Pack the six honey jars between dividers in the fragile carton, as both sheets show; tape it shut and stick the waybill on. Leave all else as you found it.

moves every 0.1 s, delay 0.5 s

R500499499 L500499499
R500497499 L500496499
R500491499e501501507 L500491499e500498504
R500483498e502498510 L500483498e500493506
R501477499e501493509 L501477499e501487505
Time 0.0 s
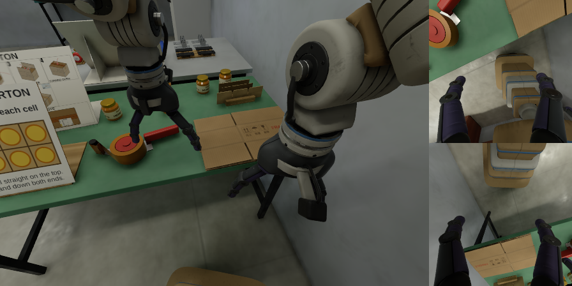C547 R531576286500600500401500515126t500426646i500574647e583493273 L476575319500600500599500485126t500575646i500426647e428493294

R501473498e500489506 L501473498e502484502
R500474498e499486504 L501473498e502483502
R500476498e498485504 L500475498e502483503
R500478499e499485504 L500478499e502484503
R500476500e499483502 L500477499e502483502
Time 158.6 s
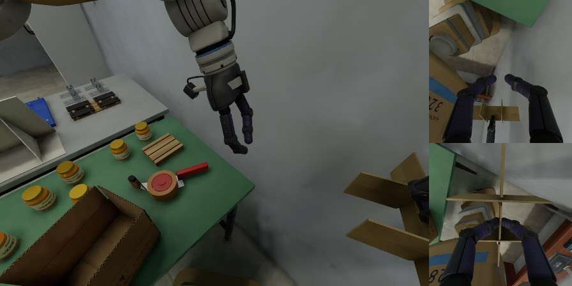C547 R576559271507600497591492459000t500493645i500506646e614484238 L519565309536591477543506590014t500516646i500485646e441503302

B496506509
B496504507
B498502504
hold
B500501501
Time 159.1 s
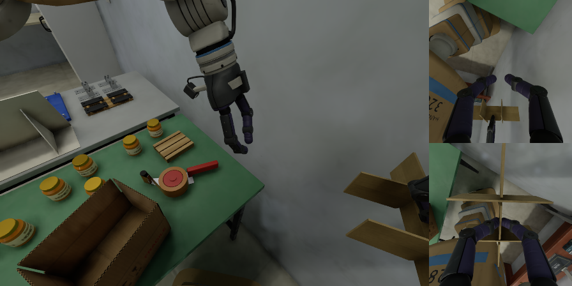C547 R576559271507600497591492459000t500493645i500506646e615484238 L519565310536591477543506590014t500516646i500485646e442503302

hold
B499501501
B499501502
B499501502
B499501503
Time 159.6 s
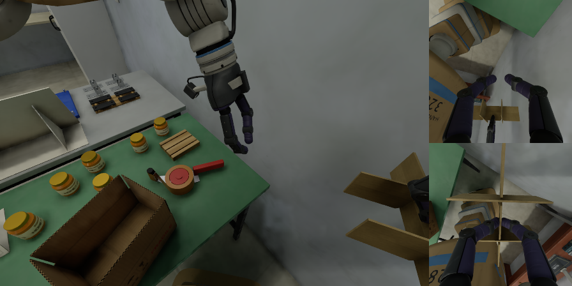C547 R576559271507600497591492459000t500493645i500506646e615484238 L519565310536590477543505590014t500516646i500485646e442503303

B498502503
B498503504
B498503504
B498503505
B498503505
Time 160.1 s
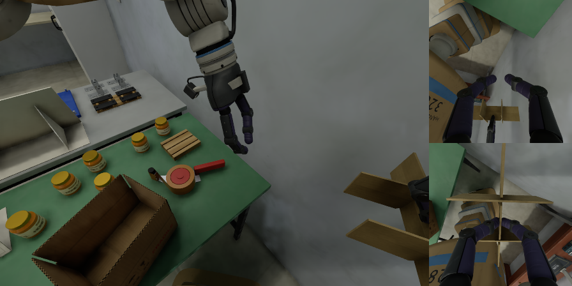C547 R576559271507600497591492459000t500493645i500506646e615484238 L519565309536591477543506590014t500516646i500485646e442503302

B497503505
B497503505
B497504506
B497504507
B497504507
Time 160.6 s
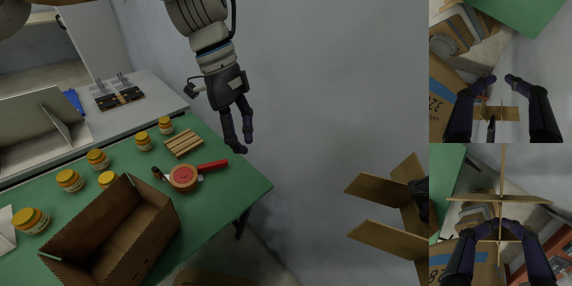C547 R576559271507600497591492459000t500493645i500506646e615484238 L519565310536591477543506590014t500516646i500485646e442503302

B497504506
B497504507
B496504507
B496504507
B496505507
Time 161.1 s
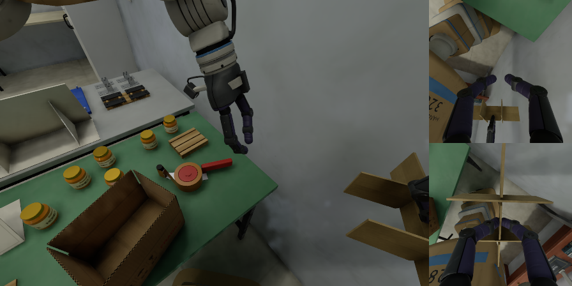C547 R576559271507600497591492459000t500493645i500506646e615484238 L519565309536591477543506590014t500516646i500485646e442503302

B497505508
B497504508
B496504507
B496504507
B497505507
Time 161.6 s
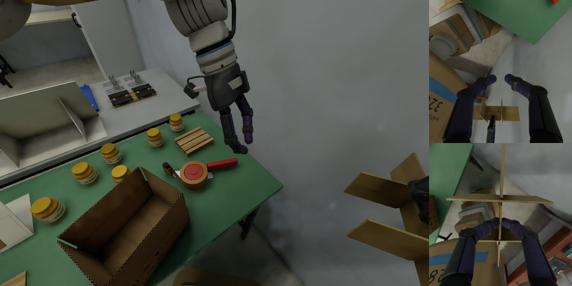C547 R576559271507600497591492459000t500493645i500506646e615484238 L519565309536591477543506590014t500516646i500485646e442503302

B497505507
B497504507
B496504507
B497504507
B497504506
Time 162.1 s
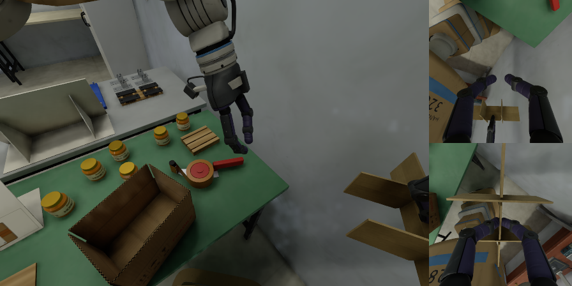C547 R576559271507600497591492459000t500493645i500506646e615484238 L519565309536591477543506590014t500516646i500485646e442503302

B497504506
B497504506
B497503506
B497503505
B498503505
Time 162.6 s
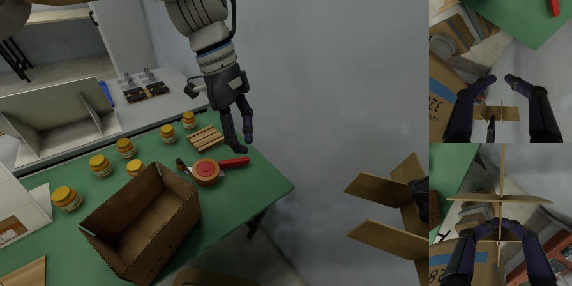C547 R576559271507600497591492459000t500493645i500506646e615484238 L519565309536591477543506590014t500516646i500485646e442503302

B498503504
B498502504
B498502503
B499502503
B499502503
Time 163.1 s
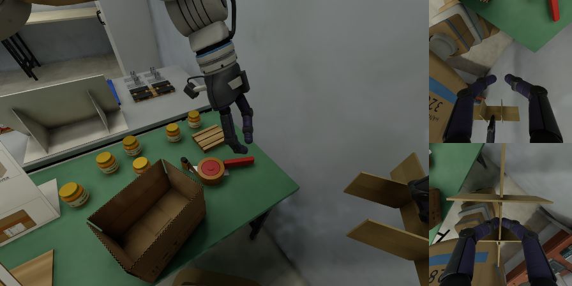C547 R576559271507600497591492459000t500493645i500506646e615484238 L519565310536591477543506590014t500516646i500485646e442503302

hold
B499501502
hold
hold
hold
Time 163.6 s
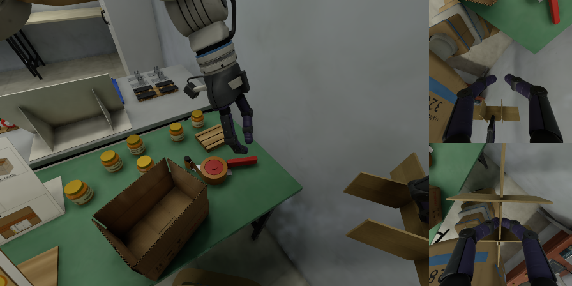C547 R576559271507600497591492459000t500493645i500506646e615484238 L519565310536591477543506590014t500516646i500485646e442503302

B499501502
B498503505
B496505508
B495506510
B494507512
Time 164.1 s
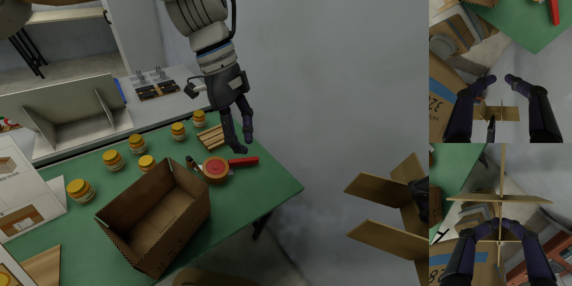C547 R576559271507600497591492459000t500493645i500506646e615484238 L519565310536591477543506590014t500516646i500485646e442503302

B494508513
B494508513
B494508512
B494507512
B495506511
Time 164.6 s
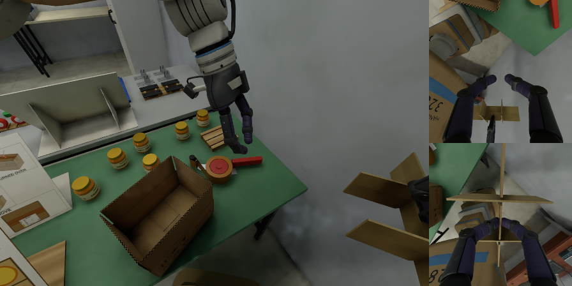C547 R576559271507600497591492459000t500493645i500506646e615484238 L519565309536591477543506590014t500516646i500485646e441503302

B496505509
B497504505
B498502503
hold
hold
